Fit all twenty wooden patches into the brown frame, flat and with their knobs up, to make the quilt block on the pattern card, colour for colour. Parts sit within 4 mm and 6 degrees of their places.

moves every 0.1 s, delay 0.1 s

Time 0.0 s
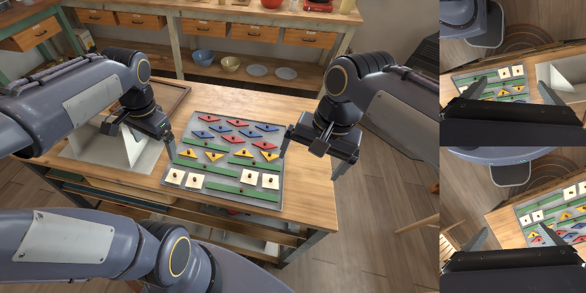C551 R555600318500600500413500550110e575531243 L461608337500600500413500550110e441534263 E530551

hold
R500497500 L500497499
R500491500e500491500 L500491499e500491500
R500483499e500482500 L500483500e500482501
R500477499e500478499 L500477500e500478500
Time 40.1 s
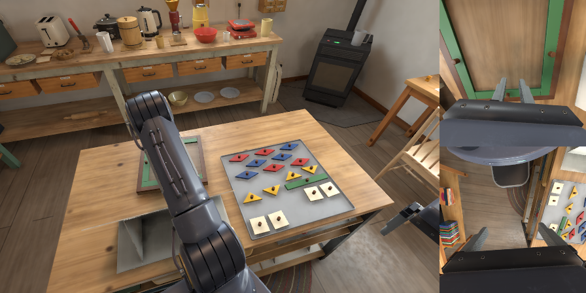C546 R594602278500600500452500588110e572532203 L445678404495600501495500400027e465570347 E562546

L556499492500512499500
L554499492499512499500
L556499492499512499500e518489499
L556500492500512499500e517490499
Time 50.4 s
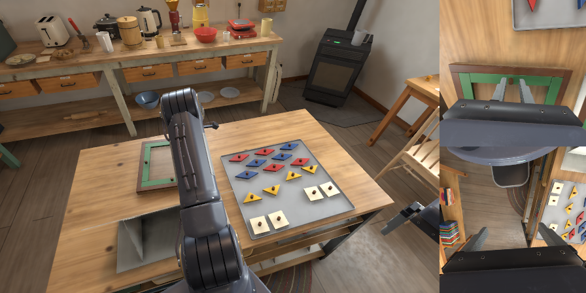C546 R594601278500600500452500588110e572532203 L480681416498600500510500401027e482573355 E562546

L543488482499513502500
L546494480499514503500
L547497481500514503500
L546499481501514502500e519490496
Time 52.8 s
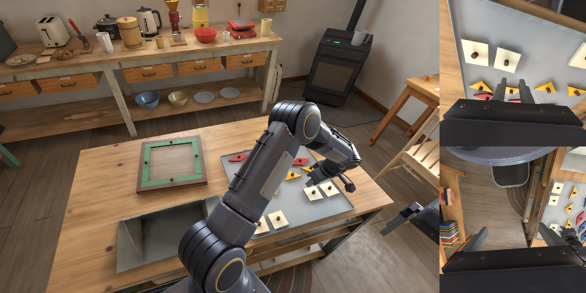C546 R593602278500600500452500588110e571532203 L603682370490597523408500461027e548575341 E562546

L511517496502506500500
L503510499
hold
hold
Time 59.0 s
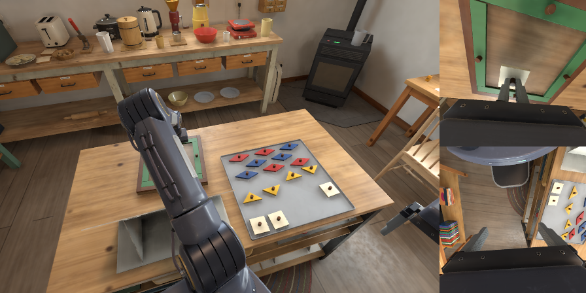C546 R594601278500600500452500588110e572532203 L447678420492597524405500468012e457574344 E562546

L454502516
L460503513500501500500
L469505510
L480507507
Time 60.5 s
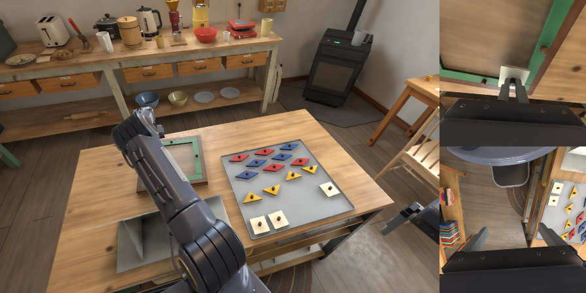C546 R594601278500600500452500588110e572532203 L424681428492597525405500469012e450589347 E562546

hold
L499504499
L499509499
L500510500
L500507500
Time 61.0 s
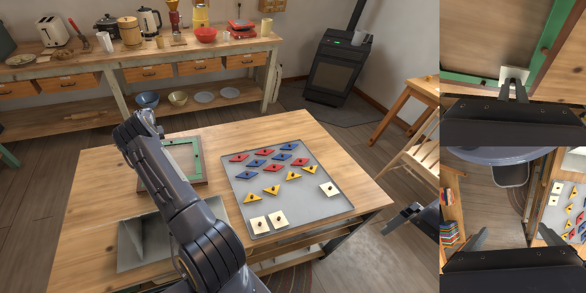C546 R594601278500600500452500588110e572532203 L424684428492597525405500469012e450591347 E562546

L500506499
L500505499
L499504500
L497504501
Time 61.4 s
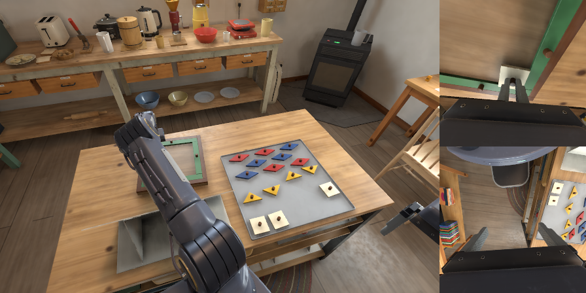C546 R594601278500600500452500588110e572532203 L424687428492597525405500469012e450593348 E562546

L497504500
L499502500
L499501500
hold
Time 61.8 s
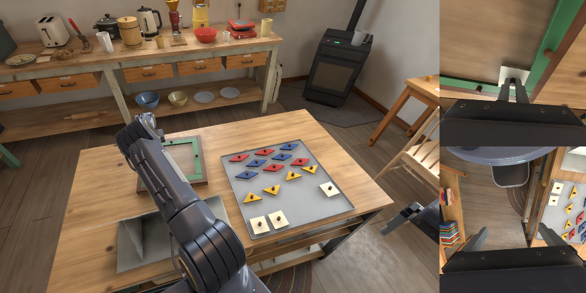C546 R594601278500600500452500588110e572532203 L424689428492597525405500469012e450595348 E562546

hold
L499500500500500500515
hold
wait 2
L500498500
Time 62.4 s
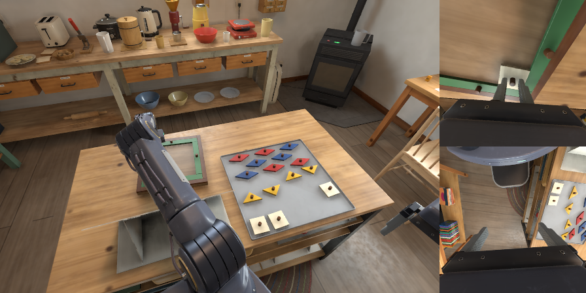C546 R594601278500600500452500588110e572532203 L423689428492597524405500469027e450595348 E562546

L500490499
L502482500
L513479503
L526481507499501499500
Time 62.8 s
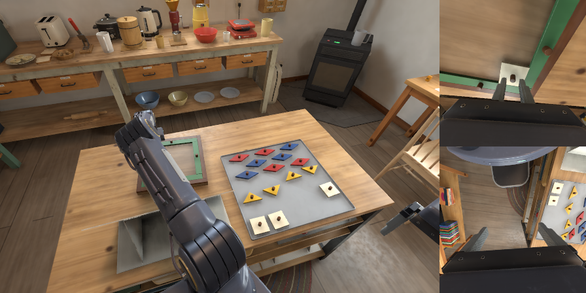C546 R594601278500600500452500588110e572532203 L426683429492597525405500469027e452590348 E562546

L539485511498501499500e516490508
L549490514498500500500e521493511
L554493514498500500500
L554495512498500499500
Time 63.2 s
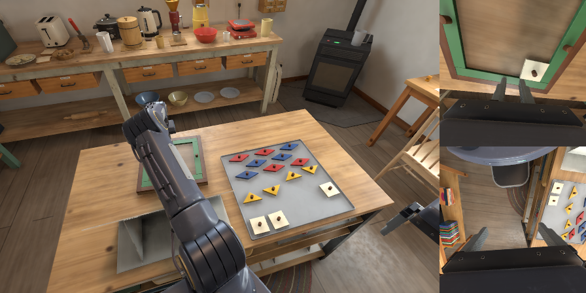C546 R594601278500600500452500588110e572532203 L443678434493597522405500470027e460587352 E562546

L553497510498500499500
L554499508498501499500
L555499506498501499500
L556499504
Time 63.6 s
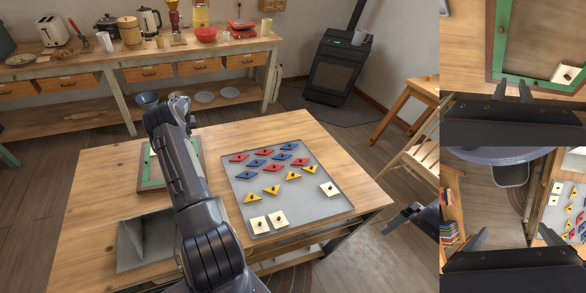C546 R594601278500600500452500588110e572532203 L467677439494598519404500471027e472586358 E562546

L554499500498500500500
L554499497e523499507
L556499493498501499500
L555499489498501499500
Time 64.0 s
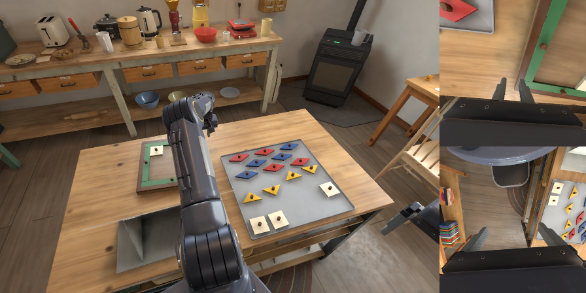C546 R594601278500600500452500588110e571532203 L491678439495598517404500471027e482585361 E562546

L553499484498500499500
L552499478498500499500
L547498472498501499500
L544499467498501499500
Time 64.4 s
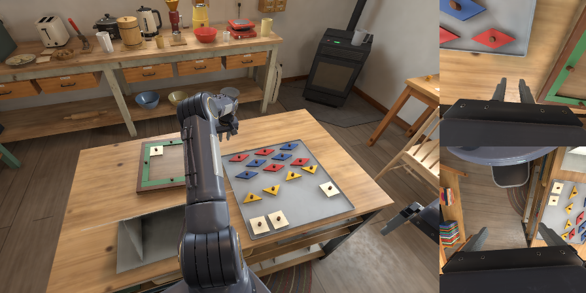C546 R594601278500600500452500588110e571532203 L514678432496599513404500472027e492580360 E562546

L540499461498500499500
L536499457498500499500e511481491
L531499452498501499500e509480490
L525499450498501500500e508480489
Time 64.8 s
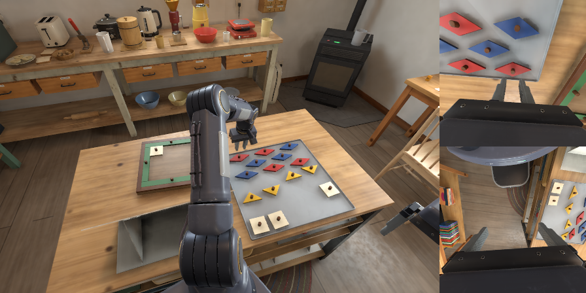C546 R593601278500600500452500588110e571532203 L531678415497599511404500472027e498571356 E562546

L521499447497500500500
L517499447497500499500
L513499445
L509499445498501499500
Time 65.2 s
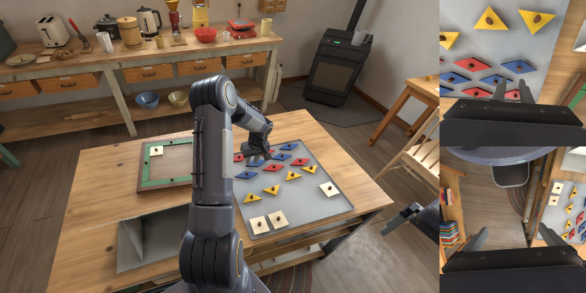C546 R593602278500600500452500588110e571532203 L540678392498600508404500473027e501562350 E562546

L507500443497501499500
L505500443
L502501444498500500500e505487487
L500502443497500499500
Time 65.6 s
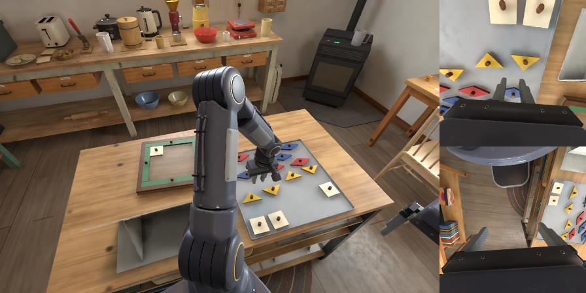C546 R593602278500600500452500588110e571533203 L544678367499600505404500474027e504554344 E562546

L498505444497500499500
L497507445
L497510452498501500500
L496512463
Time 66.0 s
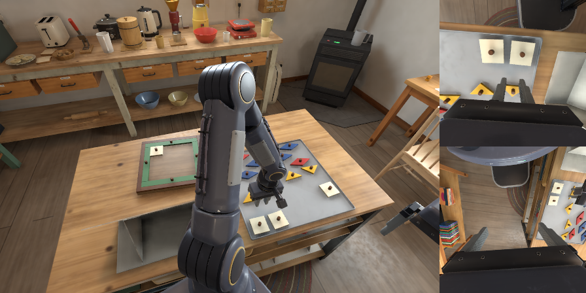C546 R593601278500600500452500588110e571532203 L543680344500600502403500474027e511551339 E562546

L496515474498500500500
L498515485
L499509494
hold
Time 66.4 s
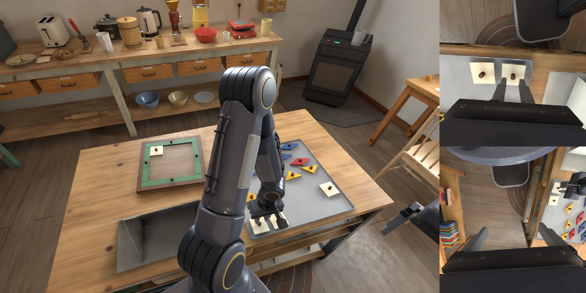C546 R593601278500600500452500588110e571532203 L542686334500600500403500474027e519553339 E562546

hold
L499500500
L499502500
L499508501500501500500e504507506
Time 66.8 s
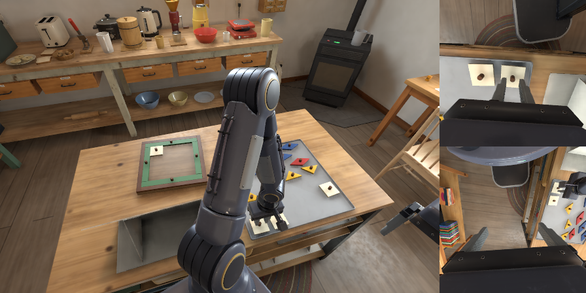C546 R593601278500600500452500588110e571532203 L542687334500600500403500474027e520554340 E562546

L499513502e510511508
L499514502e515511505
L499512501500500499500e516508502
L499507500
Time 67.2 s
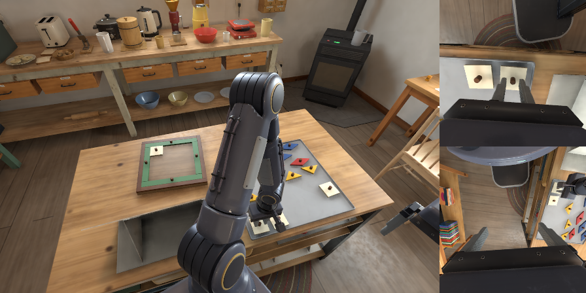C546 R593601278500600500452500588110e571532203 L542692335500600500403500475027e525558342 E562546

hold
hold
L499500499500500500481
hold
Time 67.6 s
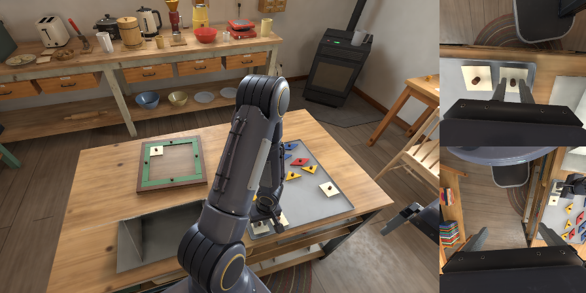C546 R593602278500600500452500588110e571532203 L542693335500600500403500475027e526558342 E562546

hold
hold
hold
hold
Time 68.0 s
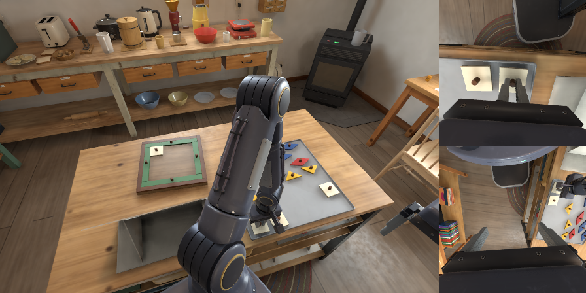C546 R593602278500600500452500588110e571532203 L542693334500600500403500475012e526559342 E562546

L499498500
L499489500
L499479502
L499474511
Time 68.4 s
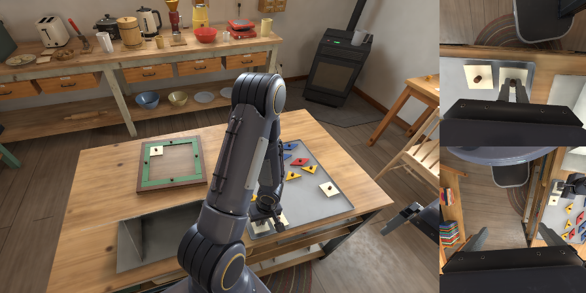C546 R593602278500600500452500588110e571532203 L542689335500600500403500475012e520555341 E562546

L499473524500501500500
L498479537
L497487547
L496492552
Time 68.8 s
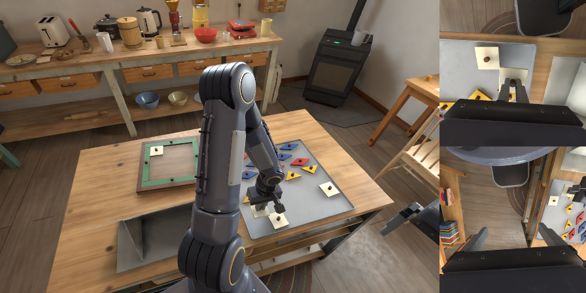C546 R594602278500600500452500588110e571532203 L542680350500600500403500475012e505552342 E562546

L494494552500501500500
L492496553e484513513
L491498552e487515514
L489499551501501500500e490516513
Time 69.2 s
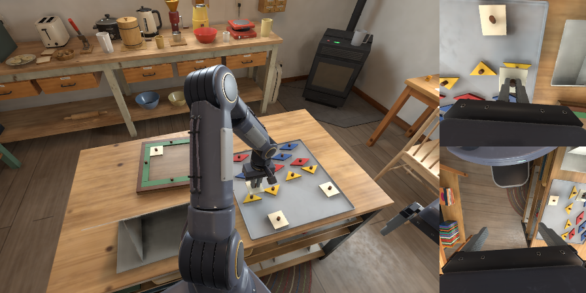C546 R594602278500600500452500588110e571532203 L538678376500600499403500476012e498558347 E562546

L487499551e491517513
L483499551e490518514
L480499549
L476500546500501500500
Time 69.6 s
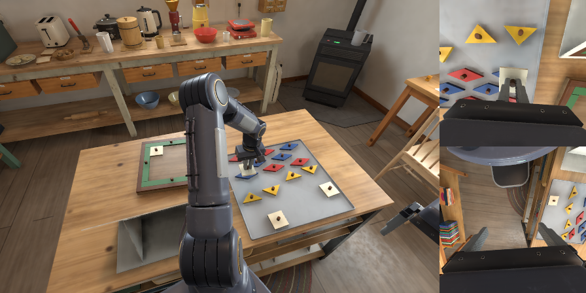C546 R593602278500600500452500588110e571532203 L532678396500600500403500477012e493566353 E562546

L472500544
L466500541
L461500535
L455499528501501500500
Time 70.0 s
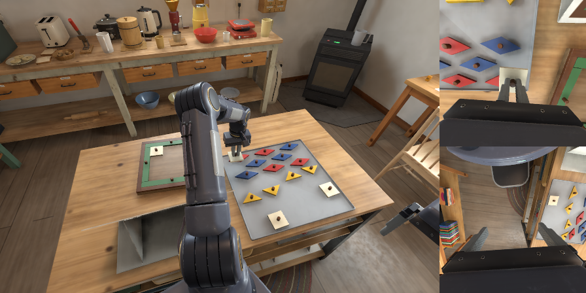C546 R593602278500600500452500588110e571532203 L517678414500600499402500478012e488574357 E562546

L452499520e477511501
L448499512
L447499504
L447499497
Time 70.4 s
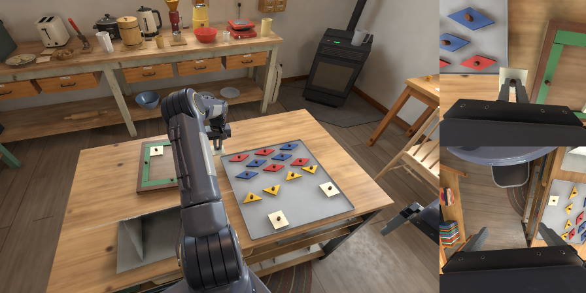C546 R594601278500600500452500588110e571532203 L495678419500600500402500479012e478577356 E562546

L447499492500501500500
L448499487
L450499484
L451499480e475494484
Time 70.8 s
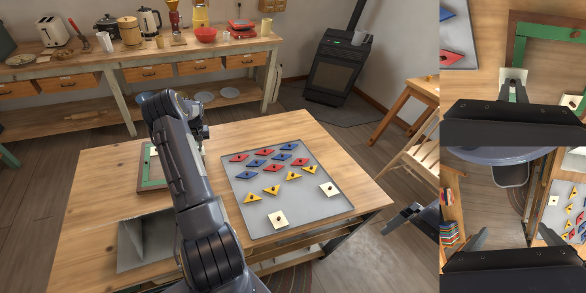C546 R594602278500600500452500588110e572532203 L473678415500600500402500480012e468574351 E562546

L451500478500501500500
L451500476
L453500474
L454501472
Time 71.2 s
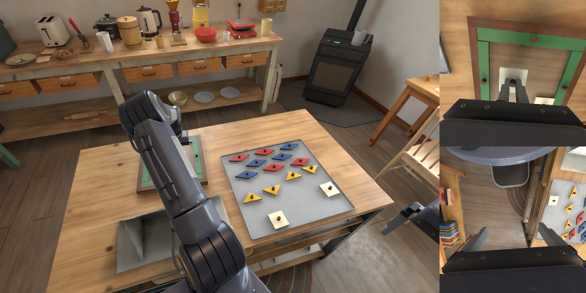C546 R594601278500600500452500588110e572532203 L449678403500600500402500481012e458571343 E562546

L455503471500501500500
L461503475
L468504479e484500487
L478506485e487503491
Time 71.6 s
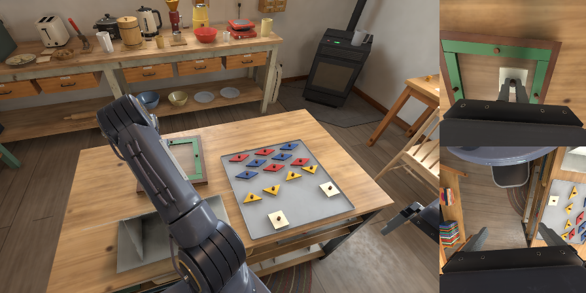C546 R594601278500600500452500588110e572532203 L435680394500600500402500482012e451570336 E562546

L487507490
L494505494
hold
hold
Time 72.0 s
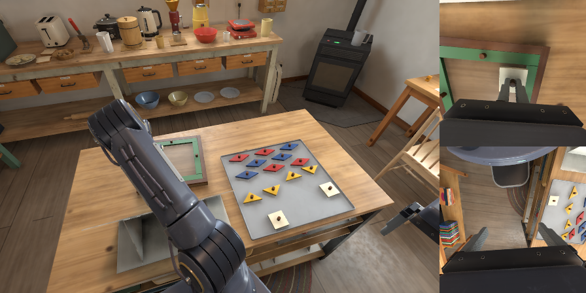C546 R594601278500600500452500588110e572532203 L431682391500600500402500482012e449571335 E562546

hold
L500505499
L500509499
L500509499
L500507500
